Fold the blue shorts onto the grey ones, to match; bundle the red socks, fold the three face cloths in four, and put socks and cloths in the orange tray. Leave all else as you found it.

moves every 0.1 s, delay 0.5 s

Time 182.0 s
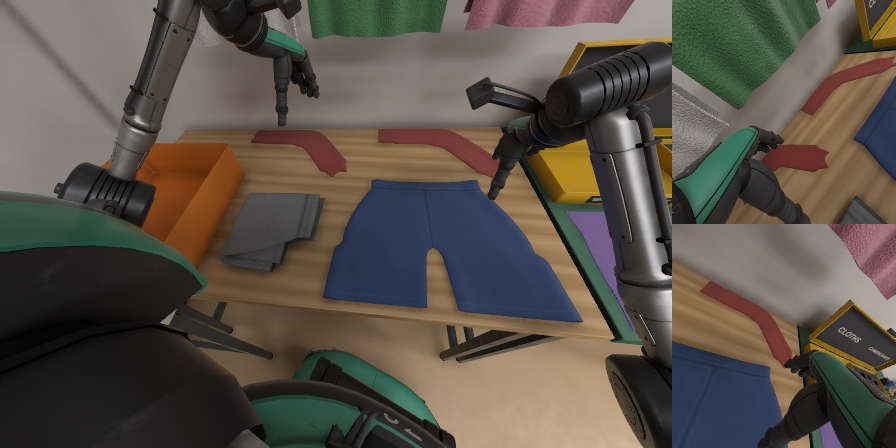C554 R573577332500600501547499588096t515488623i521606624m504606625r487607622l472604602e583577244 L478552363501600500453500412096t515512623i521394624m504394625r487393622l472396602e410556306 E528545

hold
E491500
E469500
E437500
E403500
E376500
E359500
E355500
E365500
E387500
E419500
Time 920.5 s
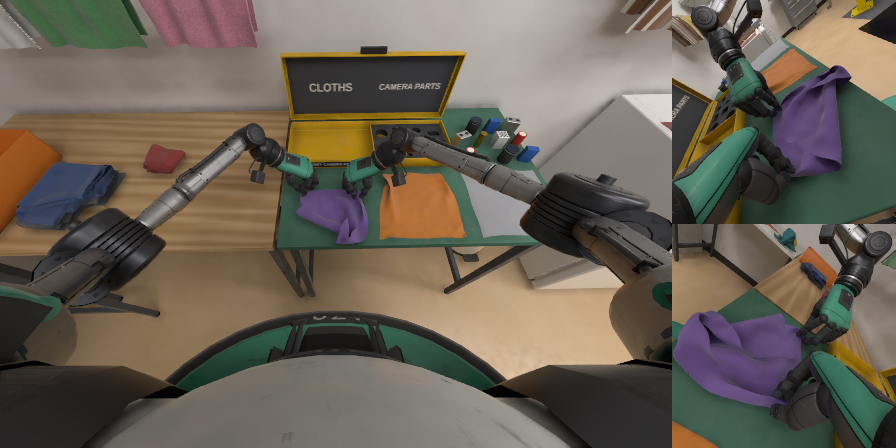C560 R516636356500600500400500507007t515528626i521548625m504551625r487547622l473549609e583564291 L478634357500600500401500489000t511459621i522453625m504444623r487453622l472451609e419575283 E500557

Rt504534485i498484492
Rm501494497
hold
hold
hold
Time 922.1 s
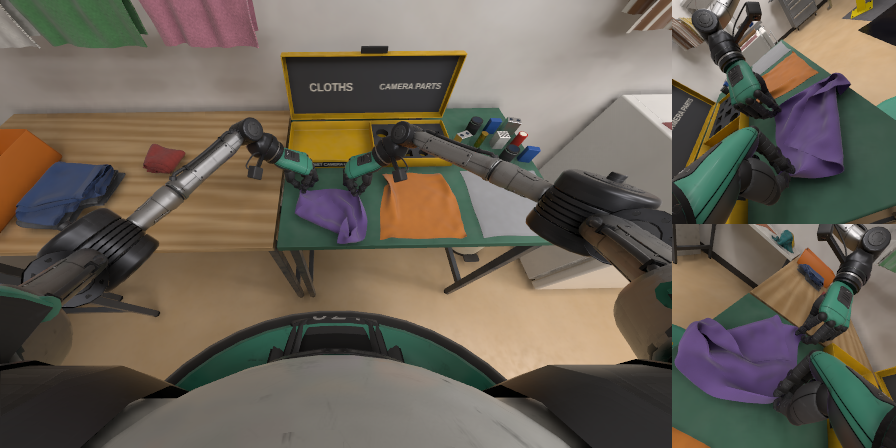C560 R516631355500600500400500508000t514536625i521548625m504547624r487547622l473549609e587561290 L478628355500600500401500490000t511459621i522453625m504444623r487453622l472451609e416574281 E500557

R501479489502500500500 L500480489
R501478489502500500500 L500479489501500500500
R501478488e514488496 L500478489502500500500
R501478488501500500500 L499479488502500500500
R500478487502500500500 L500479487501500500500
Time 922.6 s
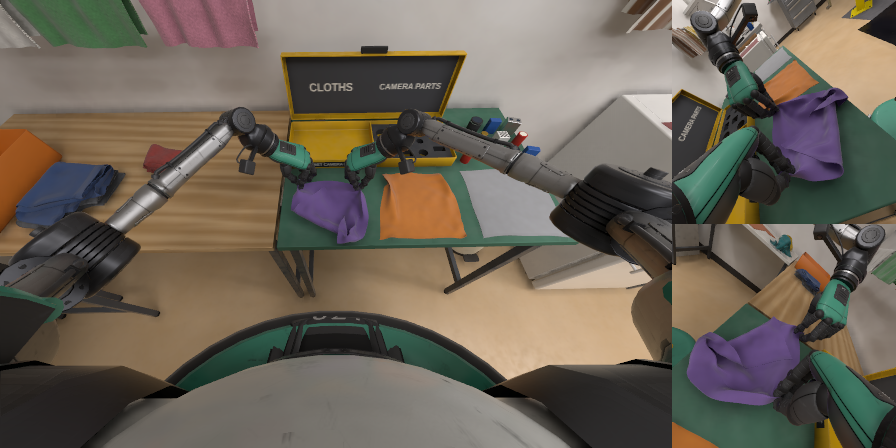C560 R517620352500600503400500508000t514537625i521548625m504547624r487547622l473549609e594558288 L477619351500600503401500490000t511459621i522453625m504444623r487453622l472451609e410573278 E500557

R500478487502500500500 L501478487501500500500
R500478486502500500500 L500478486502500500500
R501479486 L500480486502500500500
R500479486501500500500 L500480486502500500500
R500479487502500500500 L501480487
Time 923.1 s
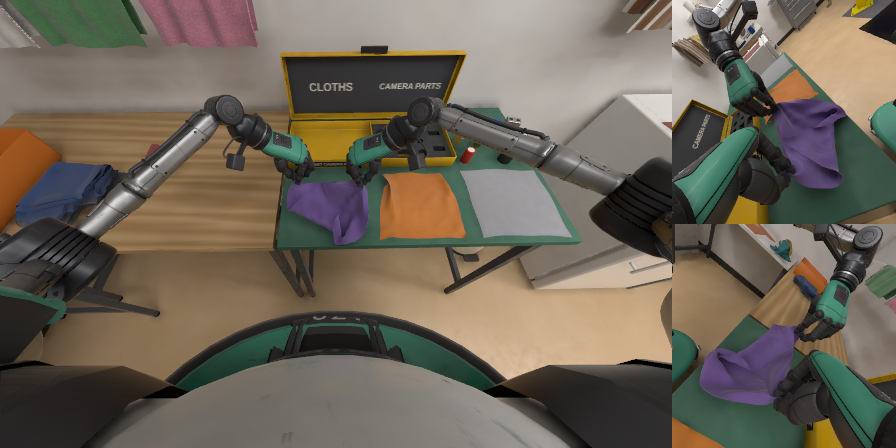C560 R517609346500600506400499508000t514537625i521548625m504547625r487547622l473549609e601552285 L477607345500600507401500489000t511458621i522453625m504444623r487453622l472451609e404570275 E500557

R500480487502500500500 L500481487501500500500e490492497
R500482487502500500500 L500482487502501500500
R500483487 L500483488
R500483487501500500500 L501484488502500500500
R500484488502500500500 L501485488
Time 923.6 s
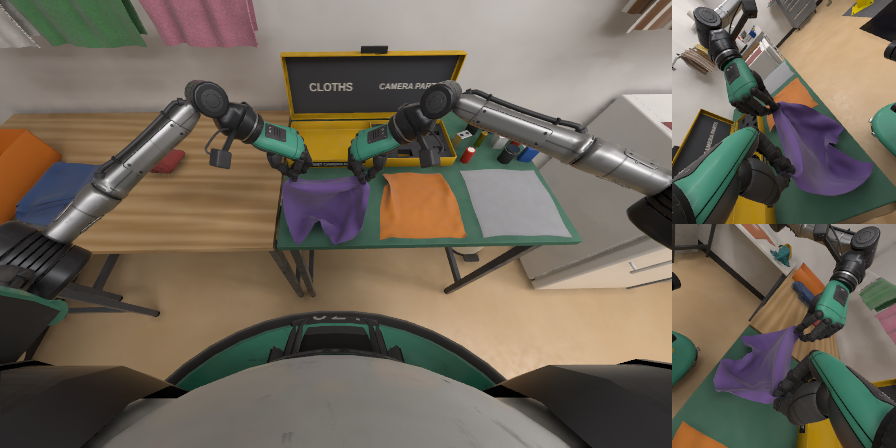C560 R517597339500599510400499508000t514537625i521548625m504548625r487547622l473549609e607548281 L477596338499599511401501489000t511458621i522453625m504444623r487453622l472451609e399568273 E500557

R500485488 L500486488501500500500
R500487489501500500500e506491496 L500487489501500500500t507482492
R500488490501500500500 L500488490501500500500
R501489491501500500500 L500489491501500500500
R500490492501499500500 L500491493501500500500
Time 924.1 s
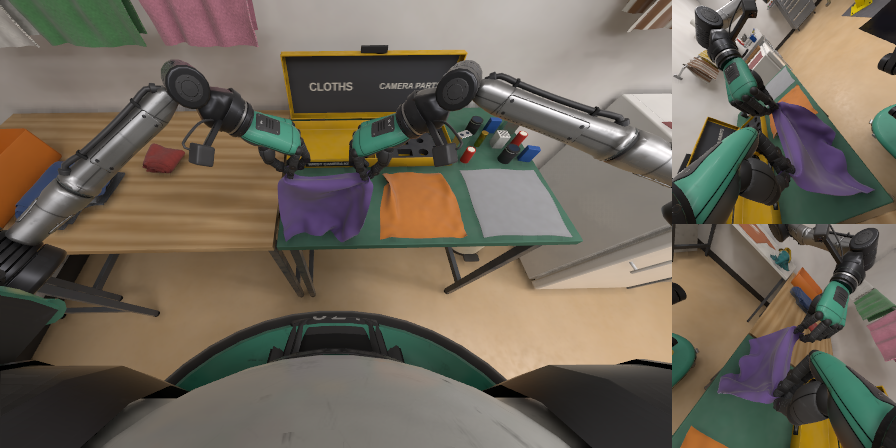C560 R517588332500599514400499508000t514537625i521548625m504548625r487547622l473549609e611545278 L477587332499599515401501490000t511458621i522453625m504444623r487453622l472451609e394564271 E500557

R500494495 L500495496
R500498498500500500500 L500498498
hold
hold
hold
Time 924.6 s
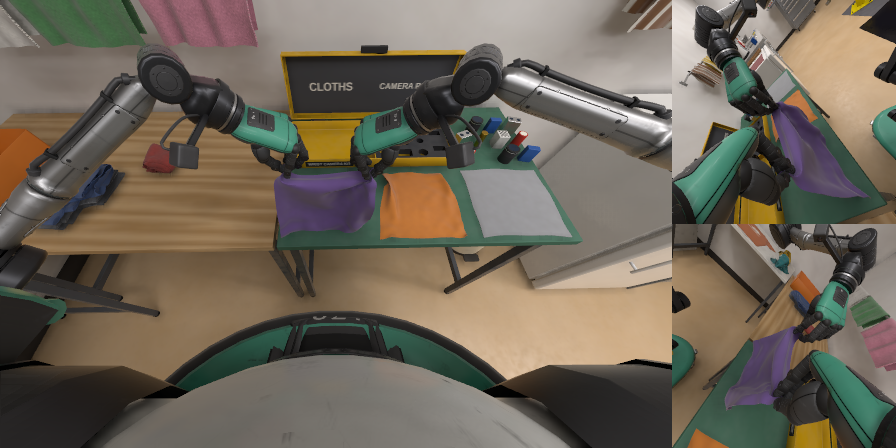C560 R518581327500599516400499508000t514537625i521548625m504548625r487547622l473549609e613541276 L477581326499599517401501490000t511458621i522453625m504444623r487453622l472451609e392562269 E500557

hold
hold
hold
hold
hold
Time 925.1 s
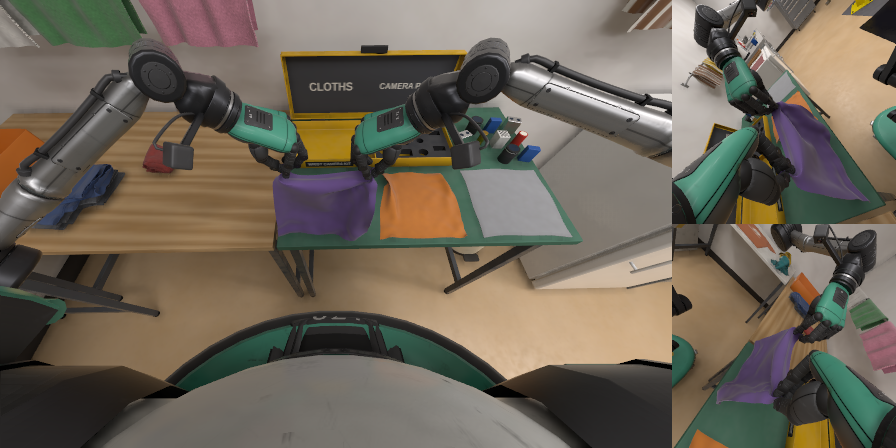C560 R517580326500599517400499508000t514537625i521548625m504548625r487547622l473549609e613541276 L477580326499599517401501490000t511458621i522453625m504444623r487453622l472451609e392562269 E500557

hold
hold
hold
hold
hold
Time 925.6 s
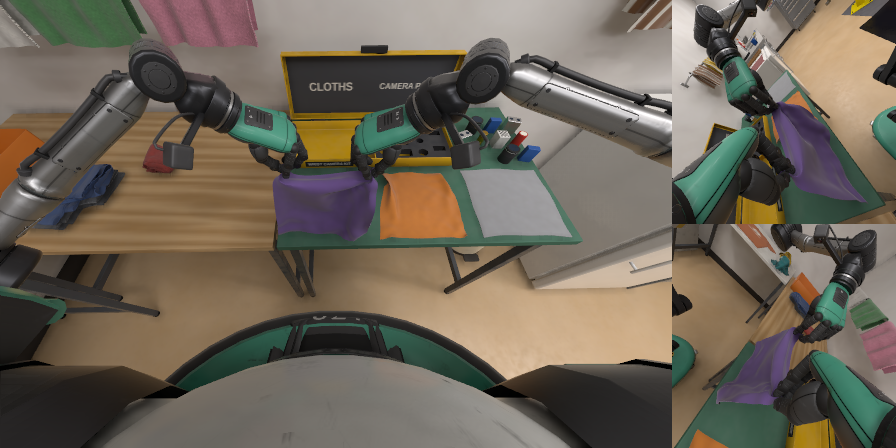C560 R517580326500599517400499508000t514537625i521548625m504548625r487547622l473549609e613541276 L477580326499599517401501490000t511458621i522453625m504444623r487453622l472451609e392562269 E500557

hold
hold
hold
hold
hold
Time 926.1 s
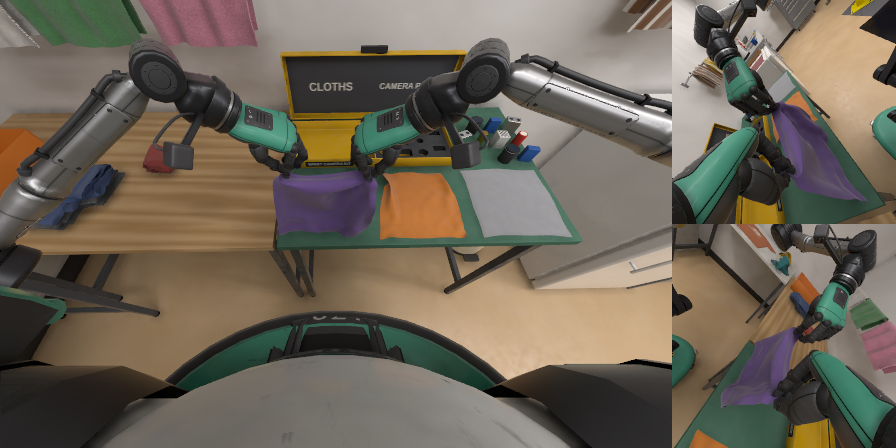C560 R517580326500599517400499508000t514537625i521548625m504548625r487547622l473549609e613541276 L477580326499599517401501490000t511458621i522453625m504444623r487453622l472451609e392562269 E500557

hold
hold
hold
hold
hold
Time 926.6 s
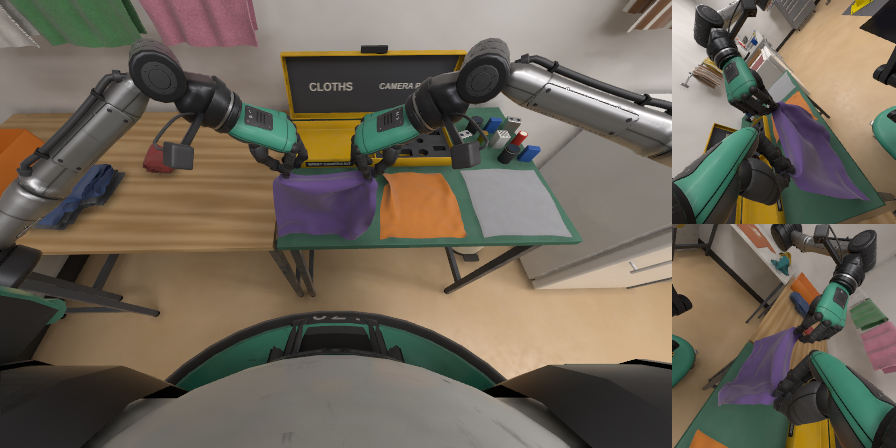C560 R517580326500599517400499508000t514537625i521548625m504548625r487547622l473549609e613541276 L477580326499599517401501490000t511458621i522453625m504444623r487453622l472451609e392562269 E500557

hold
hold
hold
hold
hold
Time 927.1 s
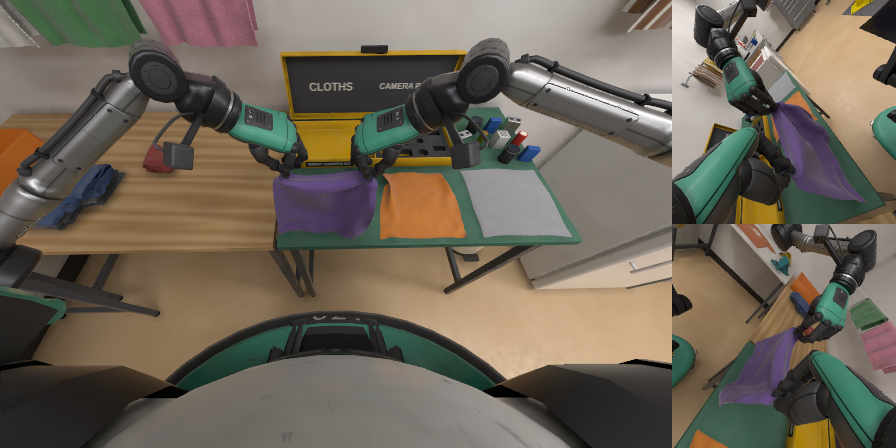C560 R517580326500599517400499508000t514537625i521548625m504548625r487547622l473549609e613541276 L477580326499599517401501490000t511458621i522453625m504444623r487453622l472451609e392562269 E500557

hold
hold
hold
hold
hold
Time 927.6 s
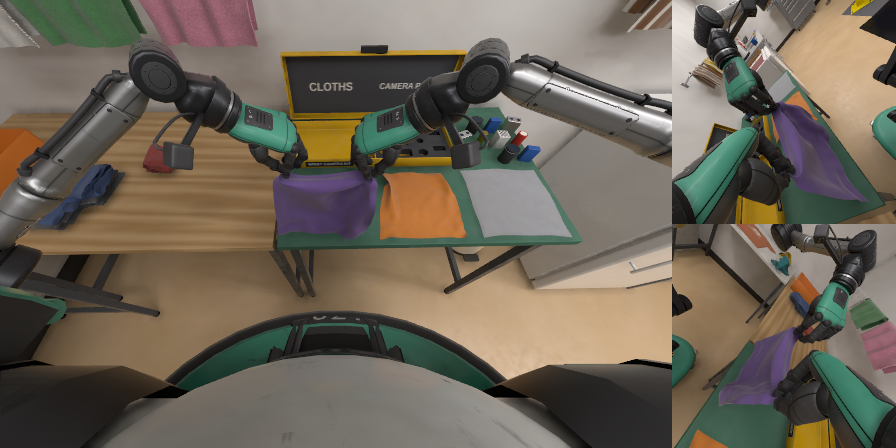C560 R517580326500599517400499508000t514537625i521548625m504548625r487547622l473549609e613541276 L477580326499599517401501490000t511458621i522453625m504444623r487453622l472451609e392562269 E500557

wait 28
R502500494501500500500 L501499494501500499500
R503500488 L502500489
R504499485 L503500485
R504499485 L503500485
R503500487 L503500486
R503501488 L502501487
R502501489 L502502489
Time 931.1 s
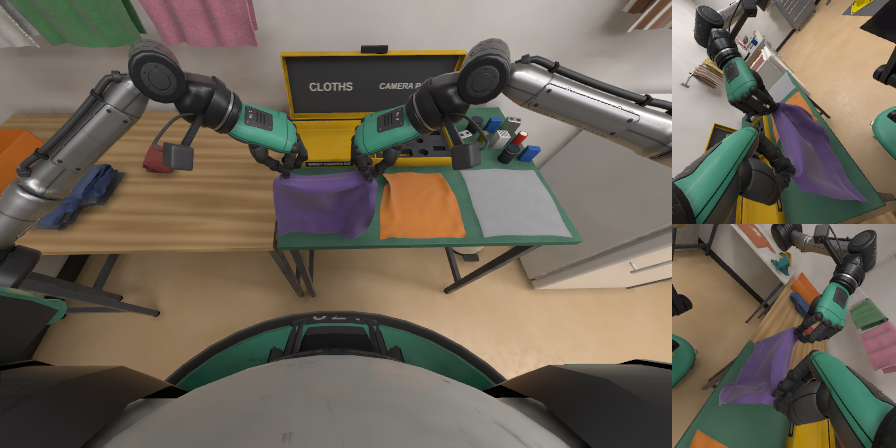C560 R518581324500598517400499508000t514537625i521548625m504548625r487547622l473549609e615541274 L477580324500598518401502490000t511458621i522453625m504444623r487453622l472451609e391562267 E500557

R502502491 L501502491
R501504493 L501505493
R500508495 L500509495
R500514496 L500514496
R500518497 L500518497
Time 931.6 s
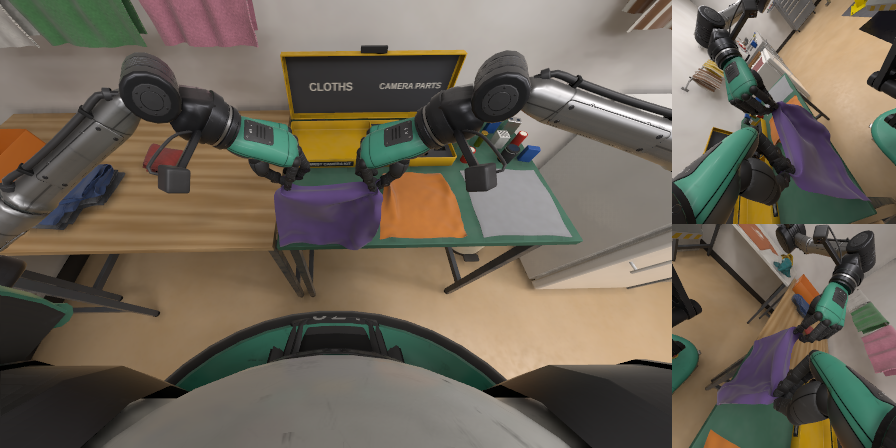C560 R520581317500598518400499508000t514537625i521548625m504548625r487547622l473549609e618540270 L478580317500598518401502490000t511458621i522453625m504444623r487453622l472451609e389561264 E500557

R500520498 L500520498
R500520499 L500520499
R500518500 L500518501
R500515503 L499515504
R500512509 L500512508
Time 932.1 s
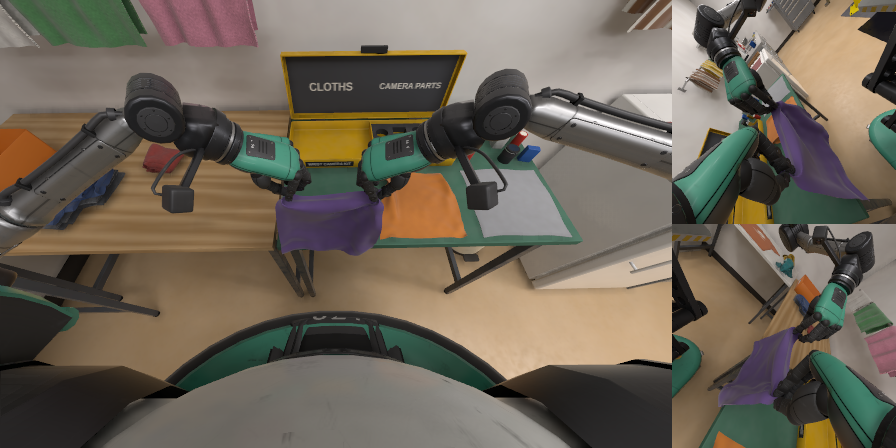C560 R520585314500598517400499508000t514537625i521548625m504548625r487547622l473549609e619542268 L479585314500598518401502490000t511458621i522453625m504444623r487453622l472451609e387562261 E500557

R500511514499500500500 L500511513499500500500
R500511517 L500510518
R500511519499500500500 L500510520499500500500
R500510520499500501500 L500511520498499500500
R500510521499500500500e491503511 L499511520
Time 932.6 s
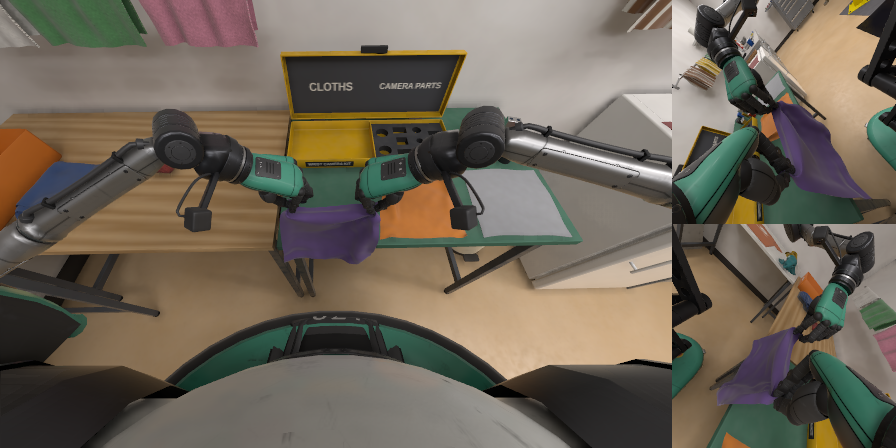C560 R520595315500598517400499508000t514537625i521548625m504548625r487547622l473549609e618545268 L478595315500598518401502490000t511458621i522453625m504444623r487453622l472451609e388565259 E500557

R500511519499500500500e491502511 L499511519499500500500
R499512518499501500500 L500512518
R500513517 L500512517
R500512517499500500500 L500512517500500500500
R500512516 L500513516499500500500
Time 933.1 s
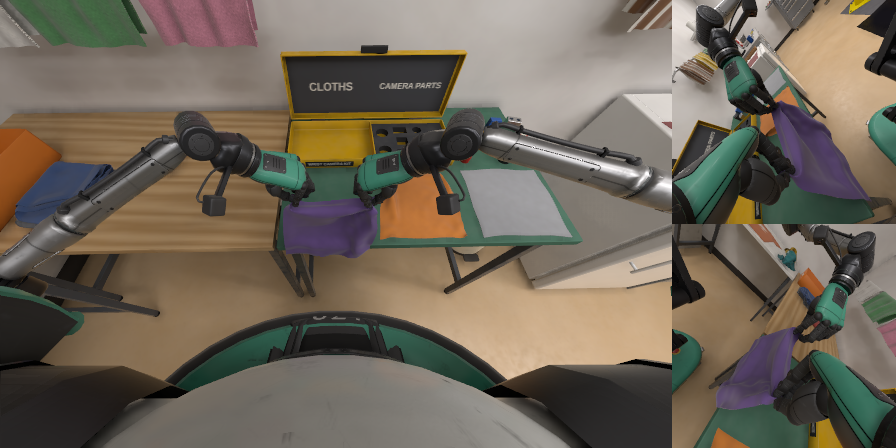C560 R520601324499599515400498508000t514537625i521548625m504548625r487547622l473549609e614548273 L479601324500599514401502489000t511458621i522453625m504444623r487453622l472451609e393568264 E500557

R500513516 L500513516
R500513516500500500500 L500512517
R500513517499500500500 L499512517500500500500
R500512517 L499513516499500500500
R499512516 L500513516
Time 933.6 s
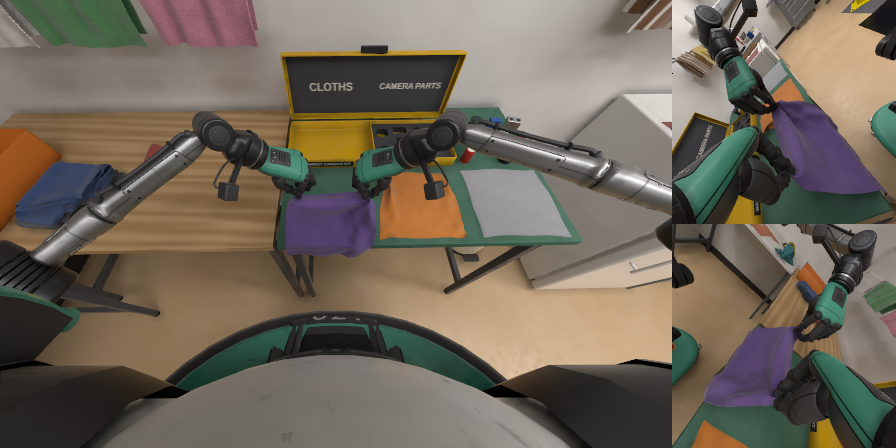C560 R520607334500599512400499508000t514537625i521548625m504548625r487547622l473549609e609551278 L479607334500599513401502489000t511458621i522453625m504444623r487453622l472451609e398571268 E500557

R499512516 L500512516
R500512516500500500500 L500511516
R500511516 L499511516
R500511516 L499511516
R500510516 L500510515
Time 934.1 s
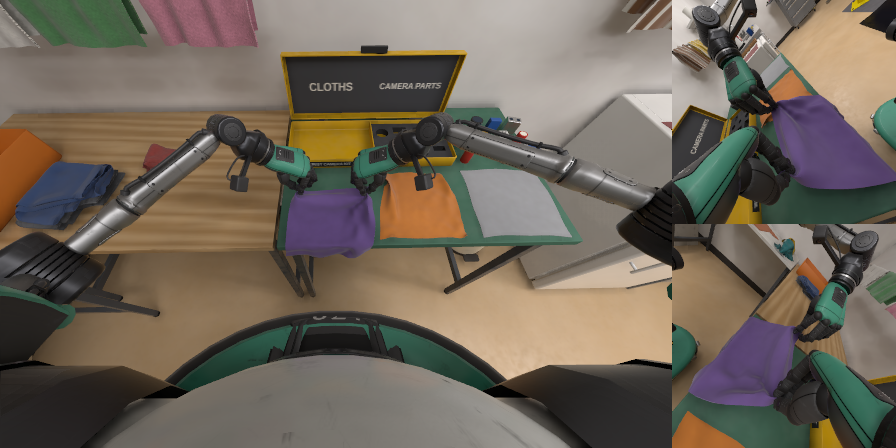C560 R520614343500599511400499508000t514537625i521548625m504548625r487547622l473549609e603555282 L479615343500599511401501490000t511458621i522453625m504444623r487453622l472451609e404573272 E500557

R500509515501500500500 L500509515
R500508515 L500509515501499500500
R500509514502500500500 L500508515502499500500
R500509514 L500508514502500500500
R500508514502500500500 L500508513502500500500
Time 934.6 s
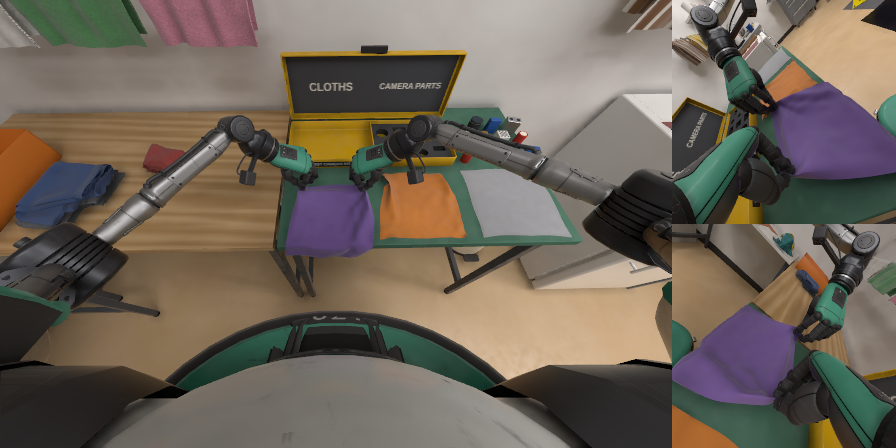C560 R520621352500599511400499508000t514537625i521548625m504548625r487547622l473549609e597558286 L478621351500599511401502490000t511458621i522453625m504444623r487453622l472451609e410574277 E500557

R500507513 L499508513
R499507513e489499506 L500507513
R500507513501501500500 L500507513501500500500
R500507513 L500507512
R500507511501500500500 L499507512
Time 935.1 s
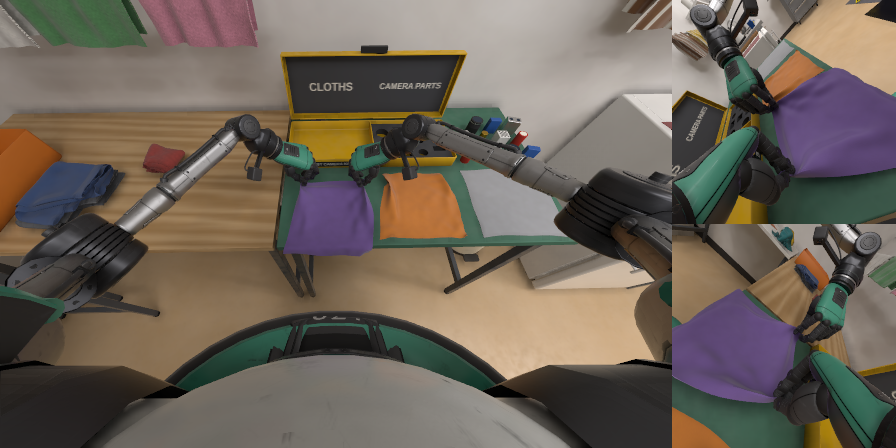C560 R520626360500599512400499508000t514537625i521548625m504548625r487547622l473549609e590560288 L479626359501599513401502489000t511458621i522453625m504444623r487453622l472451609e415574281 E500557

R500507511 L500506511
R500507510 L500506510
R499506510 L500506510
R500506509 L500506509
R500505508 L499505508
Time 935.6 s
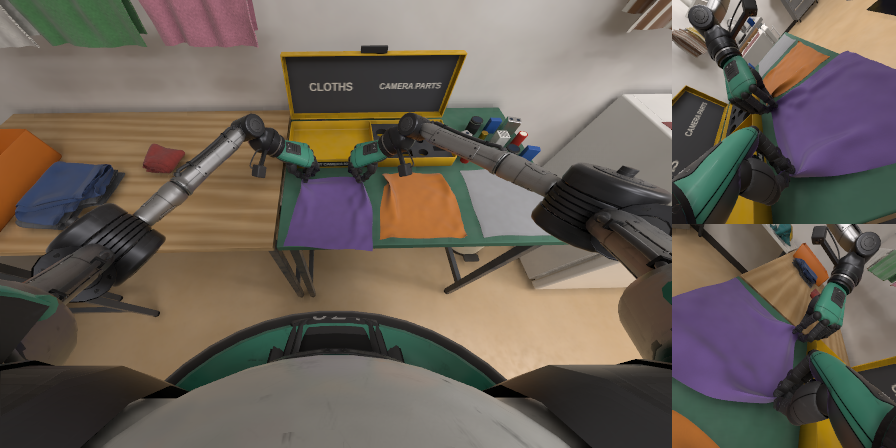C560 R520630366500599514400498509000t514537625i521548625m504548625r487547622l473549609e584561292 L479630366501599514401502489000t511458621i522453625m504444623r487453622l472451609e421573285 E500557

R500503505 L500503505
L500501502501500501500
hold
hold
Lt506486495i498513494
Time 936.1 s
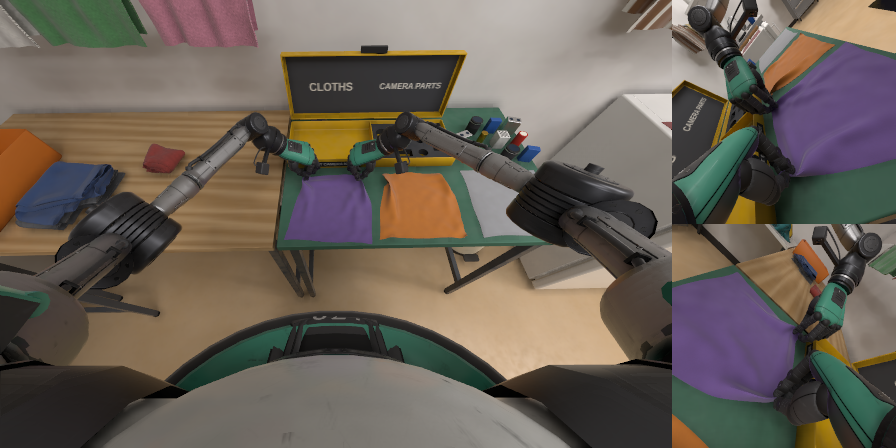C560 R520633372500599514400498508000t514537625i521548625m504548625r487547622l473549609e577562294 L479633371501599514401502489000t511458621i522453625m504444623r487453622l472451609e427572288 E500557

Lt506485494
Rt504530487 L500500499499500500500
R500500500498500499500t503521491i499492496m500500498r500505500l499505500 L500501500497500501500t507492497i501507497m500498500r500495500l499496501
R501501501496500497500t502504497i500507500m499511500r500510500l498510501 L500502500495499503500t506505501i502491501m500494501r500490500l499489501
R501501501496500496500t501491500i500517501m500515501r499518500l499517501 L499501500496499504500t506514503i502484501m500491502r499479502l500482500
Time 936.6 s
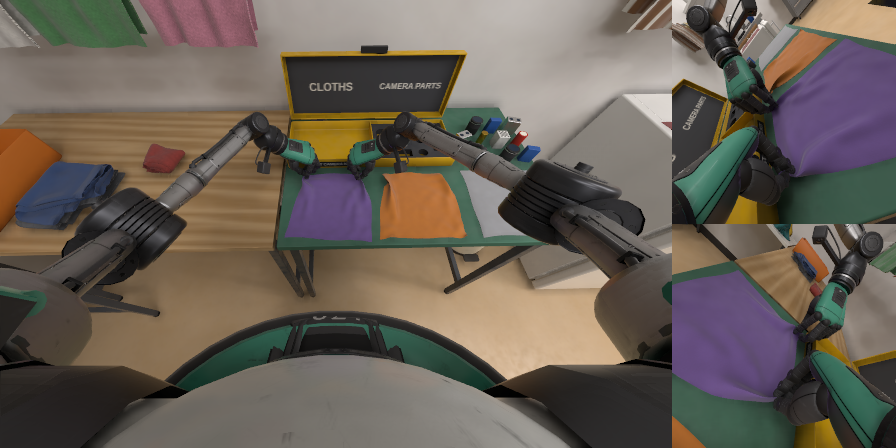C560 R520634373500599514400499508000t514537625i521548625m504548625r487547622l473549609e576562294 L479634373500599515401502489000t511458621i522453625m504444623r487453622l472451609e428571289 E500557

R501501500497500496500t501488500i501517500m500515501r500514500l500517500 L498501500497499504500t506517504i500482501r500485500l501484500
R502500500498501496500t501486501i500514500m500511501l501511499 L498500500498500504500t503514503i500486499r500489499l500488499
R502499500499501496500t500494500i500505499r501505500 L498500500499500504500t500505501i500494499l500494499
R503500500500500495500i500501500m500502500 L498500500499500504500i500499500l500495499
R504500499500500496500i500499500 L497500500499499504500
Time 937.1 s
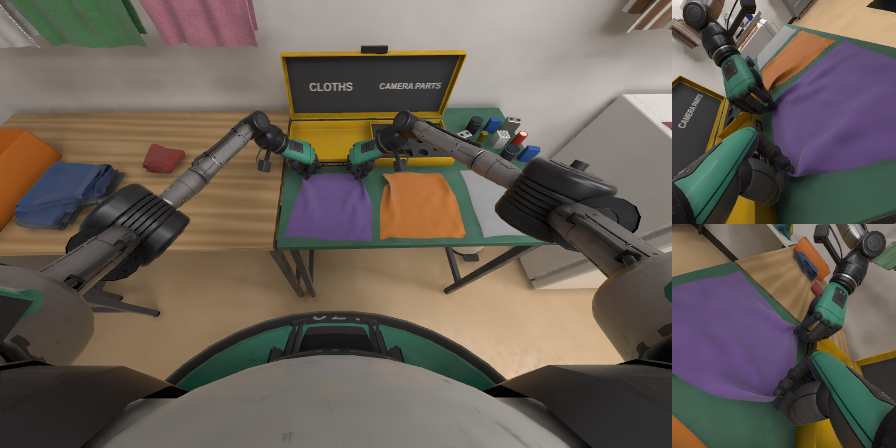C560 R520634373502599511400501508000t514539623i521553625m504553624r487553622l472556610e573561296 L478634372497599510401498489000t511459621i521448625m504439624r487447622l472445610e430570291 E500557

R504500499500500496500 L496500500500499504500
R505500500500501496500 L495500499500500504500l499499500
R504500500500500497500 L494500499
R505499500499500497500 L494500500499500502500l498501501
R505499500499500497500 L494500500l498502501
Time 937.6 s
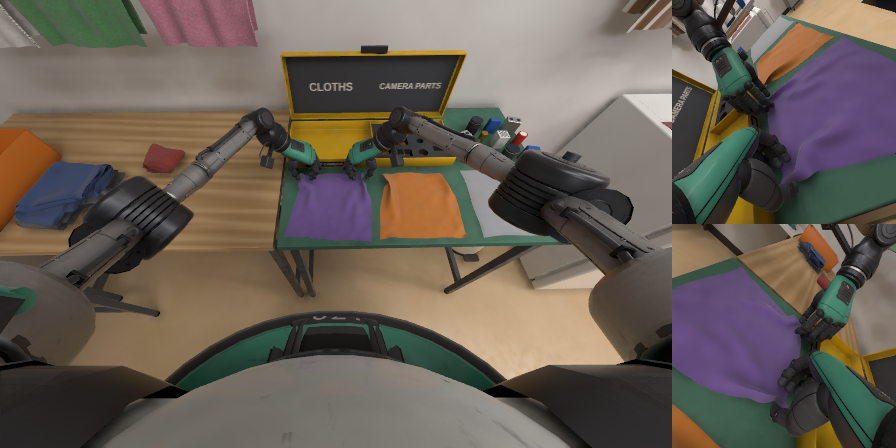C560 R521635373510599508401509509026t515526624i521567625m504567625r488567622l472569609e572560297 L477635372490599507401491488026t515474624i521433625m504434625r487432621l474429608e431568292 E500557

R505499500500500498500 L494499500500499502500
R505500500500500498500 L493500501l498503500
R505500500500500498500 L493500501l498503500
R506500501500501498500 L492500501499500501500
R506500501500501498500 L492501501
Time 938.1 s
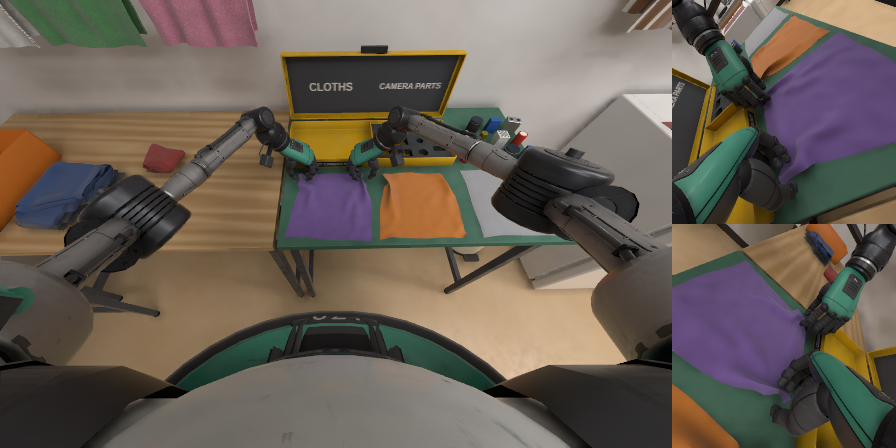C560 R524635372516598507402516509026t515526624i521567625m504567625r488567622l472569609e572558297 L474635372485599507402486488025t515474624i521433626m504434625r487432621l474427609e430568292 E500557

R506500500500500497500 L492501501
R506500500 L491501500l497501500
R506500500499500498500 L491501500
R505500501499500497500 L491501501l496501500
R505500501500500497500 L490500501
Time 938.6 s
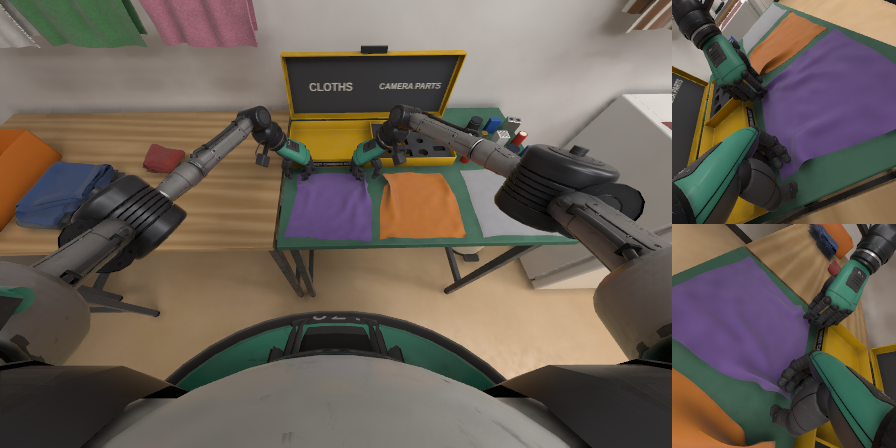C560 R527634373520598507402519510026t515526624i521567625m504567625r488567622l472569609e573558297 L471635372483598507402484488025t515474624i521433626m504433625r487432621l474431609e428568292 E500557

R506499501500500498500 L490501501l496501501
R506499501500501498500 L491501501l495500501
R504500501 L491501501
R503500500500500499500 L492502501
R503499500 L492501501
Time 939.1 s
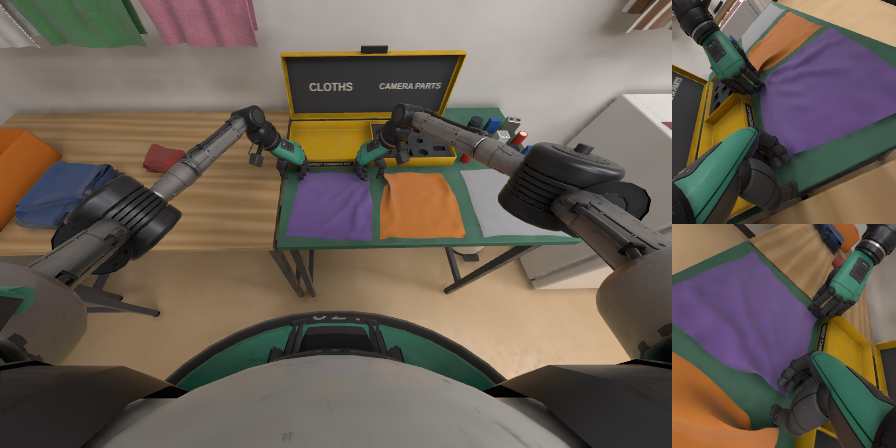C560 R530634373524597507403524510026t515526624i521567625m504567625r488567622l472569609e573557297 L467635372483598507402484488025t515474624i521433626m504433625r487432621l474431609e426568291 E500557

R502497499 L493499500l495501500
R502495498500501500500 L494496499499498499500
R502491497500501502500 L496492497
R501488495500501503500e516494497 L496488495500498498500l496500499
R502485493500502504500e519493496 L497484493500498498500l499500499e482499493
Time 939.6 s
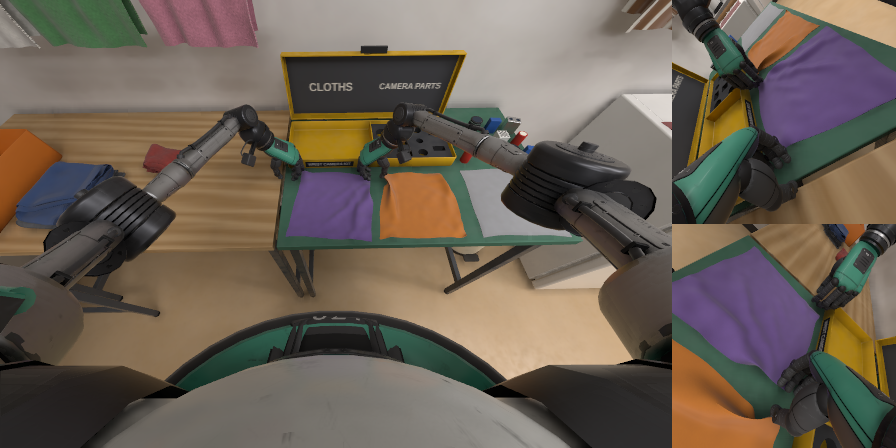C560 R533634373527596507404526510026t515526624i521567625m504567625r488567622l472569609e575557297 L463634372483598507402484489025t515474624i521433626m504433625r487432621l473431610e424568291 E500557

R501485492500502505500 L498484492500498498500l502499500e483498493
R501489495 L499489495l503499500
Ll503499500
Ll503500500
hold
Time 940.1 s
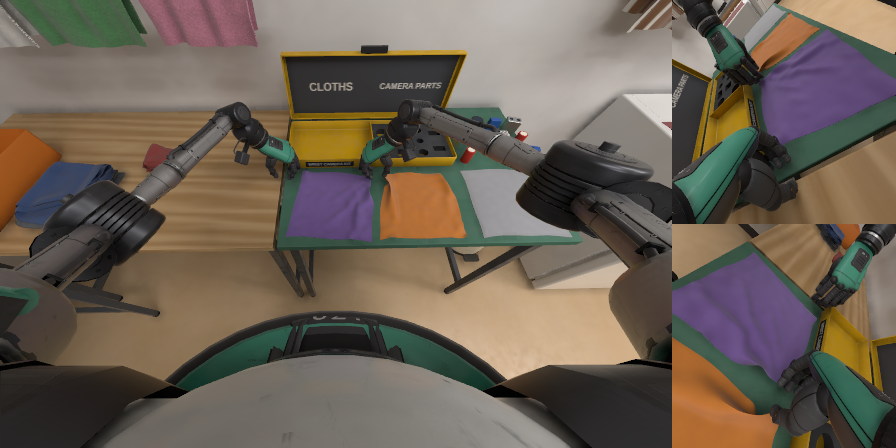C560 R534630371524597507404524512026t515526624i521567625m504567625r488567622l472569609e582554295 L460630370485599507402486486025t515474624i521433626m504433625r487432621l468432609e418568288 E500557

Ll501500500 E501498
E508482
E521453
E535419
E546392
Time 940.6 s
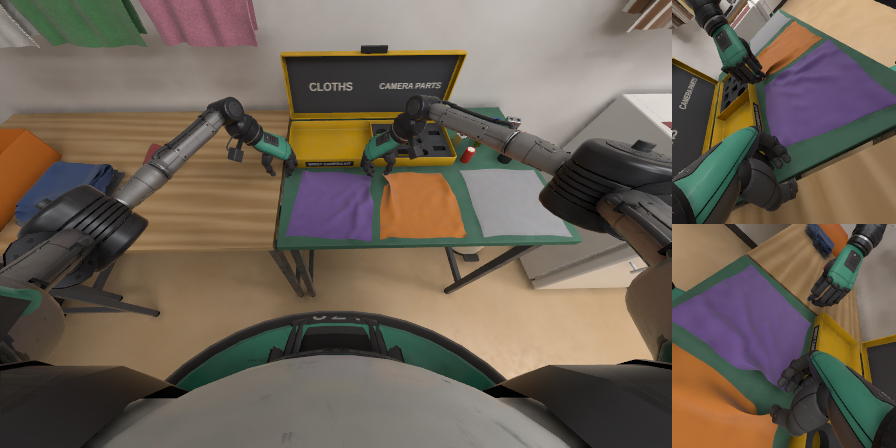C560 R534626369521598506403520513026t515526624i521567625m504567625r488567622l472569609e585554294 L460627368486599506402487485025t515474624i521433626m504433625r487432621l472431609e416567287 E500557

E551382
E547390
E536416
hold
hold
